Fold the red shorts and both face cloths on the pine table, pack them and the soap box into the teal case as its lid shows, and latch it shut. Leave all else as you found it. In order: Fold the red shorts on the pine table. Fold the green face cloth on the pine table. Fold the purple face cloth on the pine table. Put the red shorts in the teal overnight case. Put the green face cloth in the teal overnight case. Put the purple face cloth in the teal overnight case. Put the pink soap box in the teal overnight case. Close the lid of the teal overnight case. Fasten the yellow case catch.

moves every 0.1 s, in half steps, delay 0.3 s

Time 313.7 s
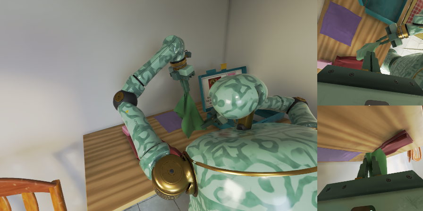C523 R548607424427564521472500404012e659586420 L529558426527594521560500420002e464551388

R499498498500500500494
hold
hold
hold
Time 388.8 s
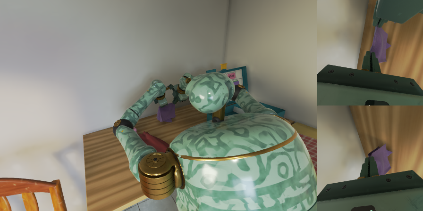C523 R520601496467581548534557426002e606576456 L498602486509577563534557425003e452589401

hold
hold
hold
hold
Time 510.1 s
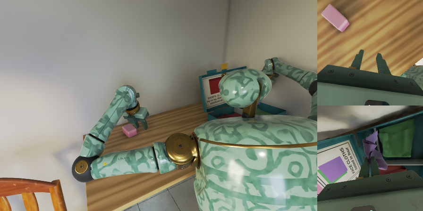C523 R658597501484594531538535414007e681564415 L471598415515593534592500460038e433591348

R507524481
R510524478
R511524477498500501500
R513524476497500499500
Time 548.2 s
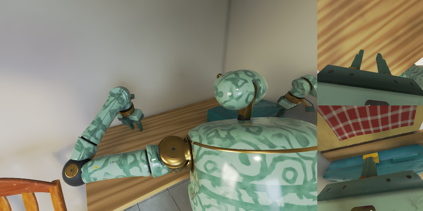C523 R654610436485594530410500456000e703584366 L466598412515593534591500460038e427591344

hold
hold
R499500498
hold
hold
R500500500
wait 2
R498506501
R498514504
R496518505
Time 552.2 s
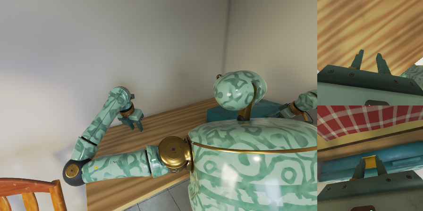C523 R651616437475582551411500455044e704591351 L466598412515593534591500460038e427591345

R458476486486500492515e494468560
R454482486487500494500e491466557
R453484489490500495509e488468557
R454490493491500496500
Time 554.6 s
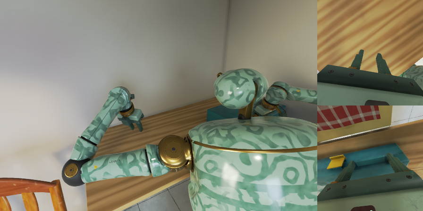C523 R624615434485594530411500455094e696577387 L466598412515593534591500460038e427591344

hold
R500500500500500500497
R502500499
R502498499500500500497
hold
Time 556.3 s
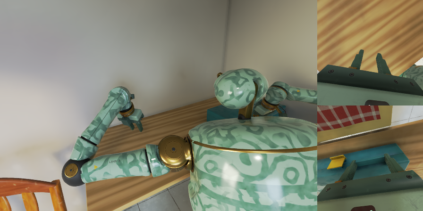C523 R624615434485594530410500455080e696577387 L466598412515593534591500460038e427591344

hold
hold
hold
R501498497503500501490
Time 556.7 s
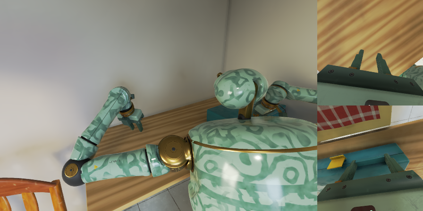C523 R624614434485594530411500455080e696576387 L466598412515593534591500460038e427591344

R501502497
R502504499
R500502500499500498512
R500502500499500498500
hold
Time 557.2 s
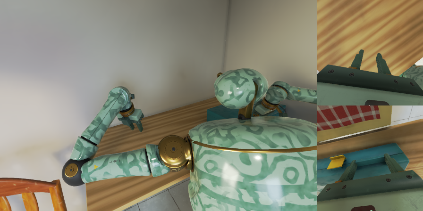C523 R624615434484594531410500455080e696577387 L466598412515593534591500460038e427591344

hold
R501498497500500500512
hold
R501496497500500500504
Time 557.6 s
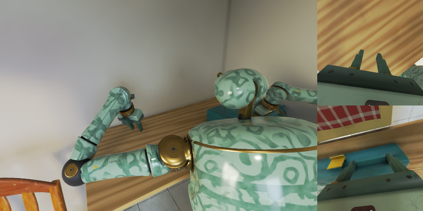C523 R624615434485594531410500456092e696577387 L466598412515593534591500460038e427591344

R504482491499500498500
R508464486496500498500
R508452486494500499500
R505444490496500498500
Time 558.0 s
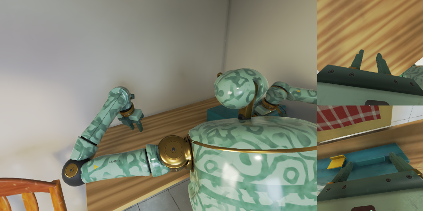C523 R624615434485594530410500456108e696577387 L466598412515593534591500460038e427591344

R503440493496500498500
R501436497496500498500e487462506
R502434499496500498500e486464508
R503434501496500498500e485466509
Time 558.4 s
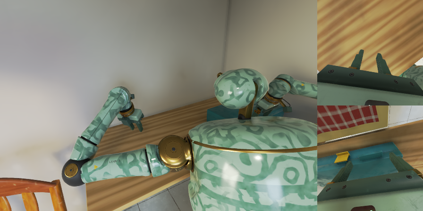C523 R626605431486595528410500455108e696573386 L466598412515593534591500460038e427591344

R502436499496500498500
R502440499
R500448500497500499500
R500456500
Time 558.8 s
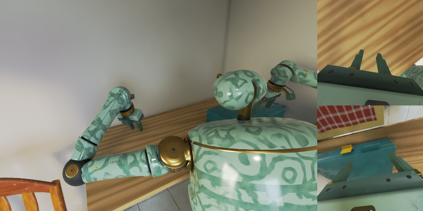C523 R626591431487596525411500455108e693566388 L466598412515593534591500460038e427591344

R499474498499500498500
hold
R502500499
hold
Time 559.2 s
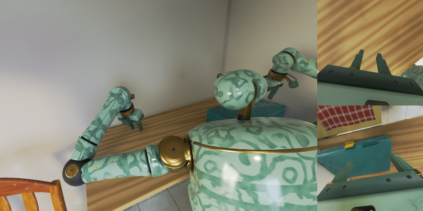C523 R626581431488596523411499455108e690559389 L466598412515593534591500460038e427591344

hold
hold
hold
hold
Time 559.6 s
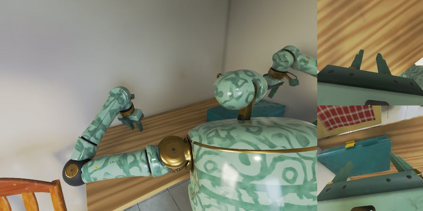C523 R626579431488597523411500455108e690559389 L466598412515593534591500460038e427591344

hold
hold
hold
hold
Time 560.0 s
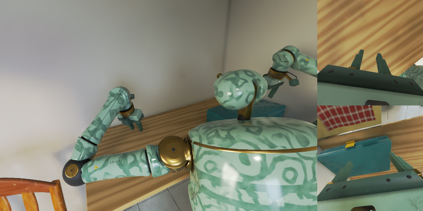C523 R626579431488597523411500455108e690559389 L466598412515593534591500460038e427591344

hold
hold
hold
hold
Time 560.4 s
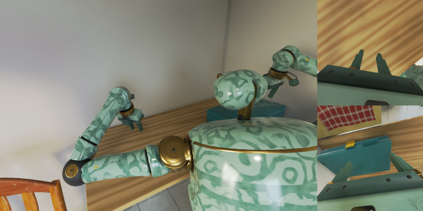C523 R626579431488597523411500455108e690559389 L466598412515593534591500460038e427591344

done
